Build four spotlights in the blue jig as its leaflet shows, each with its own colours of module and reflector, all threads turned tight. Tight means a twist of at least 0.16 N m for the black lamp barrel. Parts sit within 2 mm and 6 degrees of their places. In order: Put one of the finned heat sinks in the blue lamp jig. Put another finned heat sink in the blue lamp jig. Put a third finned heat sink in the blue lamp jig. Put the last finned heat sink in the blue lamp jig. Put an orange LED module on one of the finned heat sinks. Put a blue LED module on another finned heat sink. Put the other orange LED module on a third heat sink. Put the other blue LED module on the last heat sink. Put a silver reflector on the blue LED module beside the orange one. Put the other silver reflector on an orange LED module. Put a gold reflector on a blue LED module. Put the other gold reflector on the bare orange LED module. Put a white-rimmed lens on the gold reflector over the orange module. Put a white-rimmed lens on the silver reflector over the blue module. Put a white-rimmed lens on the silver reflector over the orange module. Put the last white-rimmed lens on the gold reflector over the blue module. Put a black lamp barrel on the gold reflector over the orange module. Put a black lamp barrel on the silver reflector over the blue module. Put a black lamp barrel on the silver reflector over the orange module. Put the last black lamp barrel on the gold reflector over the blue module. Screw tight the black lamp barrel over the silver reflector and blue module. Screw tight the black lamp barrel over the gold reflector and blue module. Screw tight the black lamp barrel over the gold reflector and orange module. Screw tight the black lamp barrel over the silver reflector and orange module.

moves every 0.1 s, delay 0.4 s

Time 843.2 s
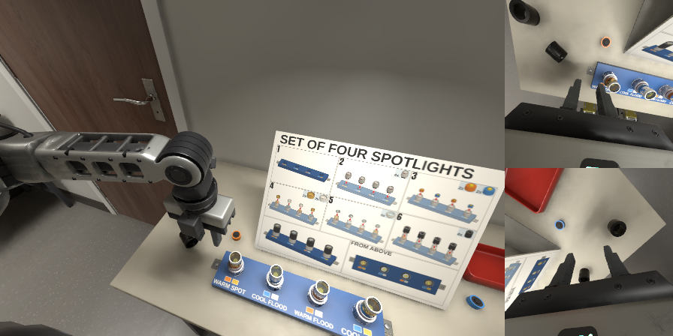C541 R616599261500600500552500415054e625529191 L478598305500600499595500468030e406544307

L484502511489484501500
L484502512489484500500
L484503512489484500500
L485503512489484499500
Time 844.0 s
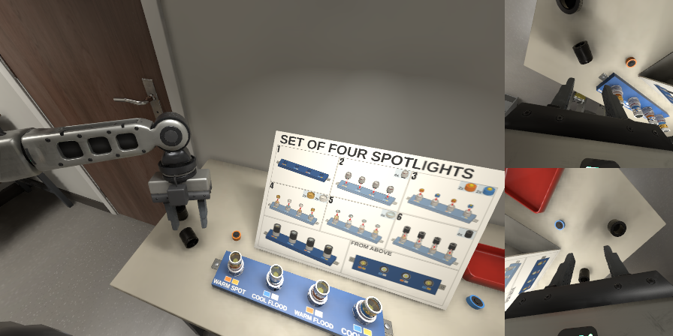C541 R616599261500600500552500415054e625529191 L465599314503595470599500511052e398543301

L489507511490485496500
L490509509490484496500
L492511508491484495500
L495512506492486495500
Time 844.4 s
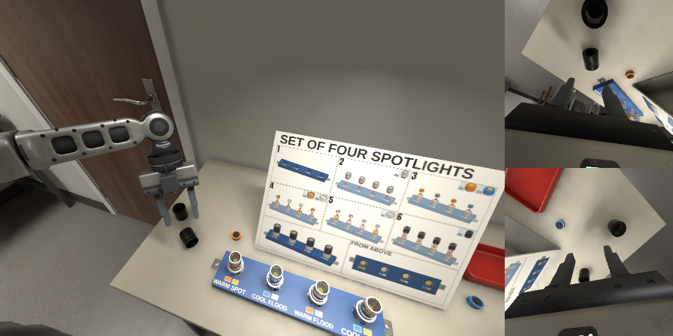C541 R616599261500600500552500415054e625529191 L460601319516589457594500535052e395543298

L498513504494489496500
L500514501496494497500
L501514500498497499500
L501509500
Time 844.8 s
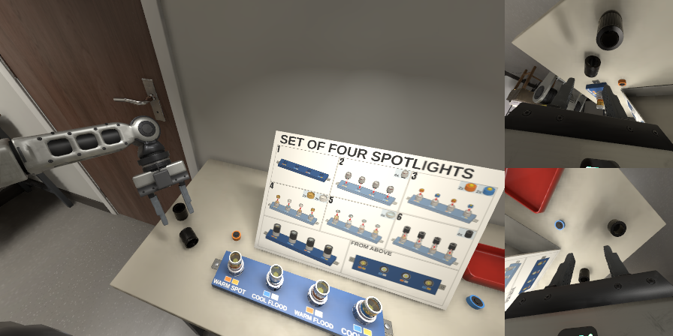C541 R616599262500600500552500415054e625529191 L456605323533580450583500555052e394545296

hold
hold
hold
L500500500
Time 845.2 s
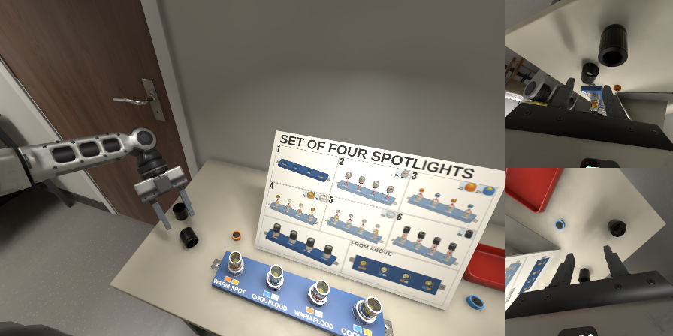C541 R616599261500600500552500415054e625529191 L456610323540576449578501562052e394547295

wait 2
L504510495500501499500
L507520490500502499500
L509523488
L508519490500501500500e503505501
L505512493500501500500e503501503
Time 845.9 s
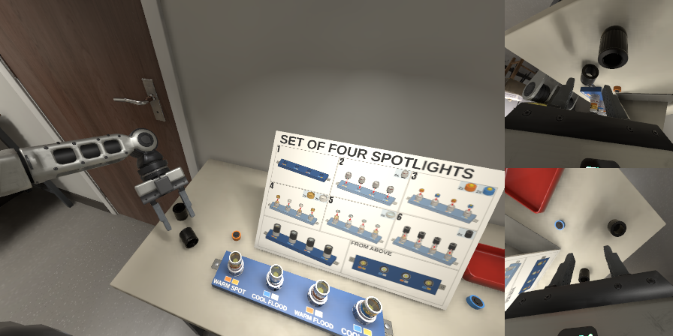C541 R616599261500600500552500415054e625529191 L456611323540577450578501562052e394548295

L503506496e501501501
L501503498
hold
hold
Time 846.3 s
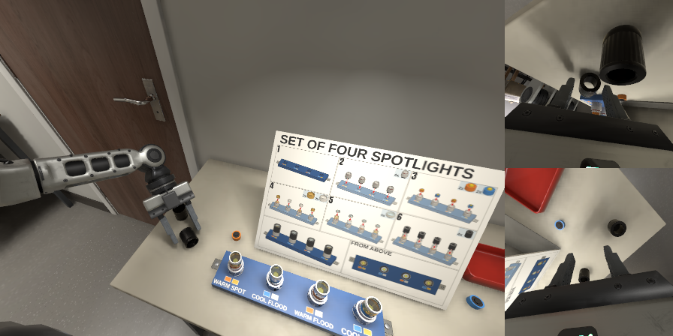C541 R616599262500600500552500415054e625529191 L459620319539576448580500560052e395551295

L500500500500500500477
hold
hold
hold
hold
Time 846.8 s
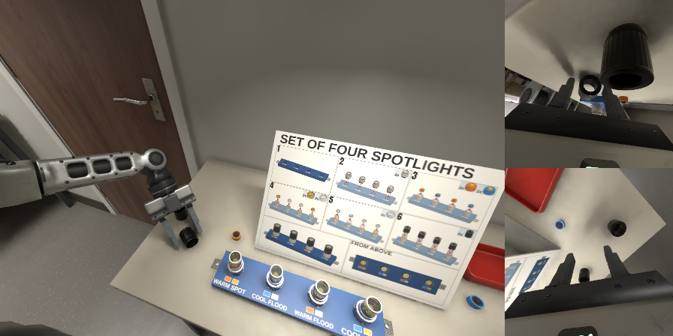C541 R616599262500600500552500415054e625529191 L460621318539576448580500560052e396551295

hold
L500489500500500500490
L500480500501500500500
L499482502504502502500
L499489502507505505500
L500492502510507508500
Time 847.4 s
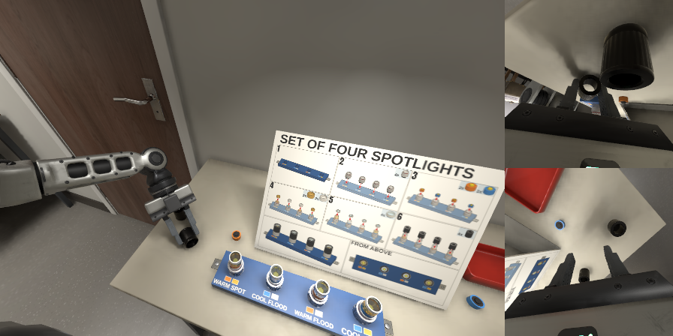C541 R616599261500600500552500415054e625529191 L460621318539576448580500560036e396551295

L500493503513508509500
L500495504515509509500
L501496505515509508500
L503497505515508508500
